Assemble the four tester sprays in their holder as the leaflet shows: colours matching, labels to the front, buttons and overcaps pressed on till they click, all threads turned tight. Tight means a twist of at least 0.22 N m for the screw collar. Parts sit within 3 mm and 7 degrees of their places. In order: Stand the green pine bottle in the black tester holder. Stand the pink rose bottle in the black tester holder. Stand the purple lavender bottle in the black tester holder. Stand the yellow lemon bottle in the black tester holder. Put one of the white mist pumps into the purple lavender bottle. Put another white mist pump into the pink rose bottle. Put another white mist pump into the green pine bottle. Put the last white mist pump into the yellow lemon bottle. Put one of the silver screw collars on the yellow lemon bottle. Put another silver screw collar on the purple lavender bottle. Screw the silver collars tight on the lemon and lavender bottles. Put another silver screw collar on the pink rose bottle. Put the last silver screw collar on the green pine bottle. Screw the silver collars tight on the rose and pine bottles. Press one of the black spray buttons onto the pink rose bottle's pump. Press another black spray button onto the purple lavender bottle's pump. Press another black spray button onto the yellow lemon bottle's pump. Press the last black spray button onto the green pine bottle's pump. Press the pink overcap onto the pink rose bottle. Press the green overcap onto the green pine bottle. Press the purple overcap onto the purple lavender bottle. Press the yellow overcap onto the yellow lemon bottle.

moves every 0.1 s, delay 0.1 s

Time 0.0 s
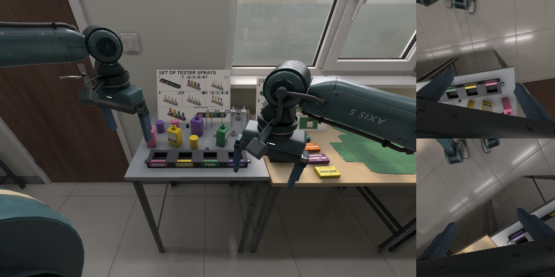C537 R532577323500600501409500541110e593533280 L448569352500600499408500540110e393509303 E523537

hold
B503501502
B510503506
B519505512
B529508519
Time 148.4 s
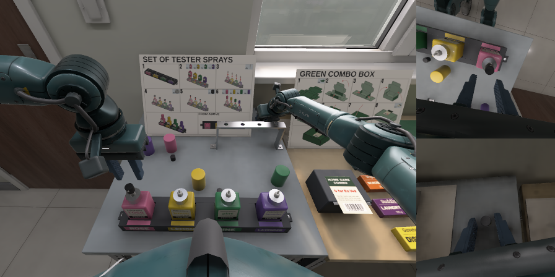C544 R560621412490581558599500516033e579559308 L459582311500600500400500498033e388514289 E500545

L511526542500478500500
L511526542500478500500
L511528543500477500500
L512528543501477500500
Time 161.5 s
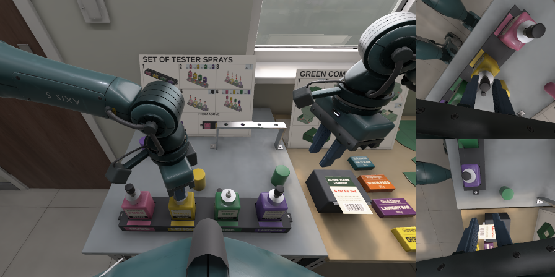C544 R558570313500600500484500599027e622534279 L484589304500600500459500591030e411516306 E500545

hold
hold
hold
hold
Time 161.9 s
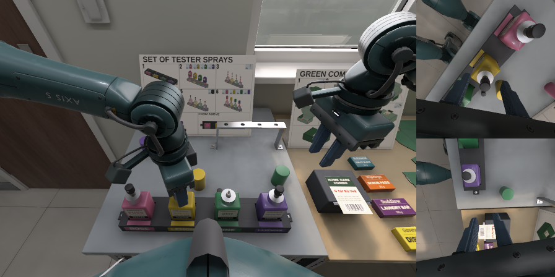C544 R558570313500600500484500599027e622534279 L484589304500600500459500591056e411516306 E500545

L499494500
L499482500500498500500
L498478506500495500500
L496483517500492500500
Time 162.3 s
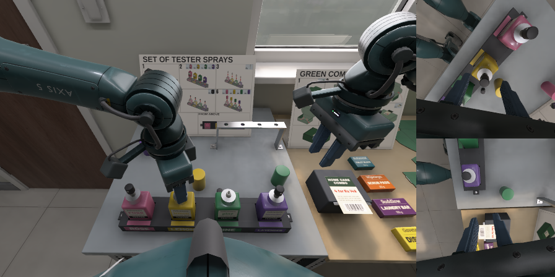C544 R558570313500600500484500599027e622534279 L483584305500600500457500590056e410514305 E500545

L492492529500488500500
L489502539499484500500
R494505501500503500500 L487510545499482500500e497507501
R483513503500510499500 L487513546500481500500e500506502
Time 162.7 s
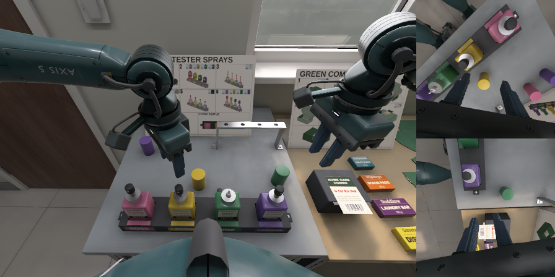C544 R558570314500600500485500599027e622534279 L480582319500600499439501579056e407514304 E500545

R472521505500516498500 L487513547501481500500
R464527507500521498500 L487513547501482500500
R460531508500524498500 L487513547500482500500
R459532507500524498500 L487513546500481500500
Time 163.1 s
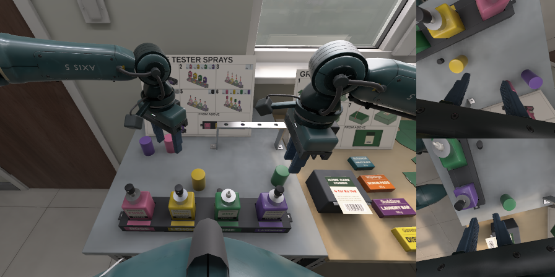C544 R547579316503600500507500600027e615537289 L475587337500600499421500562056e408518305 E500545

R458532507500524498500 L487513546501481500500
R458531507500525498500 L488514546501482500500
R459531507500525498500 L489517540501483500500
R459531507499524498500 L492522531501485500500e516512508
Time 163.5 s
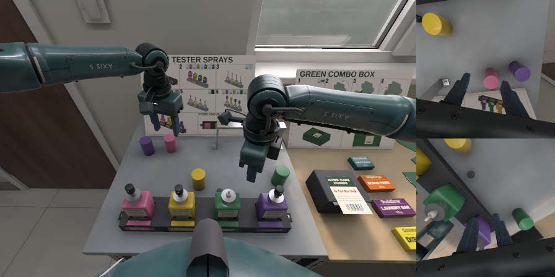C544 R526595319506600497548500588027e598544303 L469594360500600499406501534056e414524309 E500545

R462531506499523498500 L495523520501489500500
R467530505499521499500 L498519509500494500500
R476526504500516500500 L500513502500497500500
R488521502500509500500
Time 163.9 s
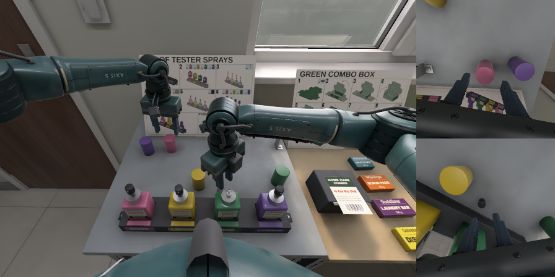C544 R510609322507599492574500567027e581552309 L467603367500600499402500520056e419530312 E500545

R497513501500504500500
R500506501
R500501500 L500500500
hold
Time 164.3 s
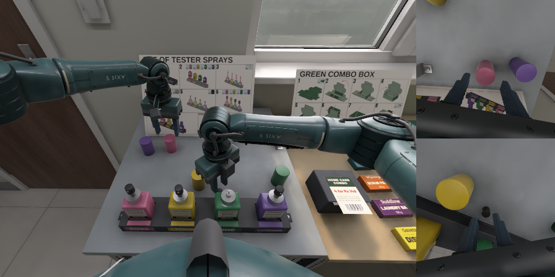C544 R509614323507599492578500563027e578556309 L467604367500600500402500519056e419530312 E500545

hold
R500510502 L501509500
R500520503 L501518501501500500500
R500521501 L501522501
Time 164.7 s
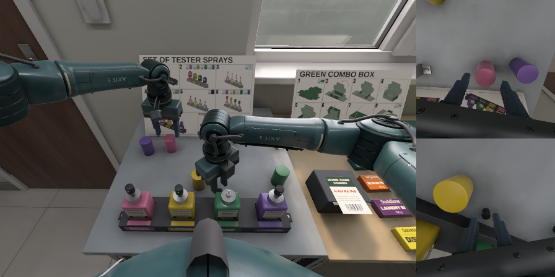C544 R509616323507599492578500563027e578556309 L467606367500600500402500519056e419531312 E500545

R500515500 L500520501
R500508500 L500517500
L500512500
L500506500
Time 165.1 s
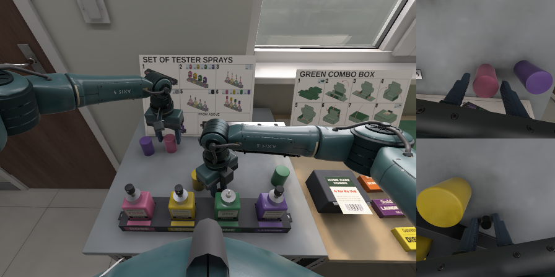C544 R509622323507599492578500563027e577560308 L467615368500600500402500519056e421536313 E500545

hold
hold
R500500500500500501485 L500500500500500500481
hold
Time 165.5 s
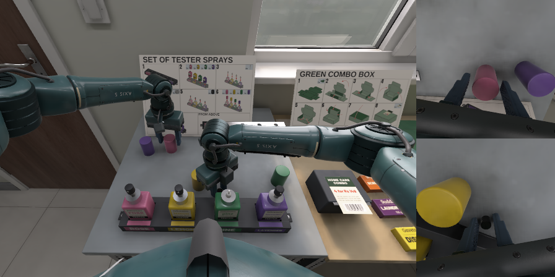C544 R509622323507599492578500563027e577560308 L467615368500600500402500519055e421537313 E500545

R500500500500500500500
hold
hold
R500500500500500500493
R500493500500497500500 L500500500500500501496
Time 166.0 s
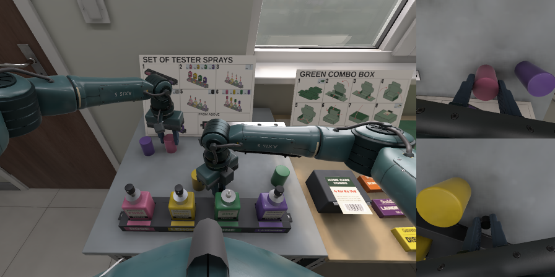C544 R509622323506599492578500563017e578560308 L467615368500600500402500519040e421537313 E500545

R500481500500490500500
R501470500500480500500 L500500500500500500500
R501463499500468500500
R501460497500461500500 L499494499
